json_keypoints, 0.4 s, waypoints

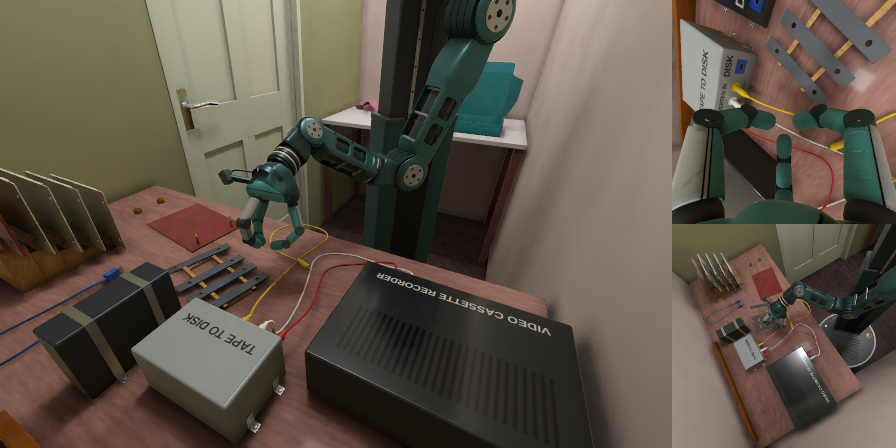R 230 -492 100, 39 -30 -87, -57 66 -49, 23, tips 0 -20 136, 17 10 137, -17 10 136. Base. Camera 716 -497 438, -82 25 -52, 29 96 1
{"arm": {"points": [184.0, -455.1, 204.4, 242.7, -505.6, 110.3, 218.3, -477.4, 89.6], "thumb": [0.0, -19.6, 136.4], "index": [17.0, 9.8, 136.6], "middle": [-17.0, 9.8, 136.3]}, "base": [0.0, 0.0, 0.000]}

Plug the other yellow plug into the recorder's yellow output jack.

{"arm": {"points": [185.8, -438.2, 204.1, 199.9, -484.4, 92.2, 168.6, -456.4, 84.8], "thumb": [0.0, -19.7, 136.4], "index": [16.6, 9.9, 135.9], "middle": [-17.0, 9.7, 136.4]}, "base": [0.2, 0.0, 0.000]}
